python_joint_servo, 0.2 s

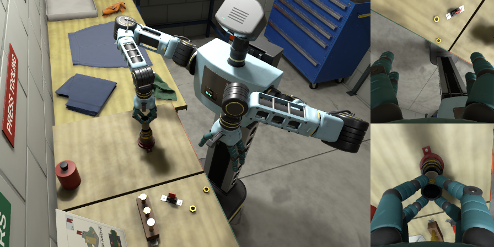R joints 118 67 -112 137 -79 85 113, 333 -209 1023, 0 0 -100, -71 71 0, 8, tips 19 -13 130, 19 12 131, -19 11 130, -19 -14 130. L joints 142 51 -110 114 -53 98 -30, 368 185 1193, 0 0 -100, 0 -100 0, 112, tips 19 66 131, 19 -66 131, -19 -66 131, -19 66 131. Torso joints 722. Base. Camera 860 409 1878, -54 -41 -74, -67 74 7
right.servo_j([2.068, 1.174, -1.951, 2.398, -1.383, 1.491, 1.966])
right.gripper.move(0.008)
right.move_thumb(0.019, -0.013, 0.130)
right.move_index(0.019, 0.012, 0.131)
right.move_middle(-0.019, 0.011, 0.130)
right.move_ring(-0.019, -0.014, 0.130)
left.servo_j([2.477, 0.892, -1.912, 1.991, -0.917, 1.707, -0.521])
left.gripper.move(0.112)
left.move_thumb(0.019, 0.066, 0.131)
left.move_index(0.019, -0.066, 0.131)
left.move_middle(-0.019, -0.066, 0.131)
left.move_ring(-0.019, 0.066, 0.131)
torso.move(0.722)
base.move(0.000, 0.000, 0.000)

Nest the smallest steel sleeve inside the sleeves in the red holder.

right.servo_j([2.057, 1.177, -1.959, 2.400, -1.399, 1.482, 1.966])
right.gripper.move(0.000)
right.move_thumb(0.019, -0.005, 0.128)
right.move_index(0.019, 0.000, 0.126)
right.move_middle(-0.019, 0.002, 0.125)
right.move_ring(-0.019, -0.005, 0.126)
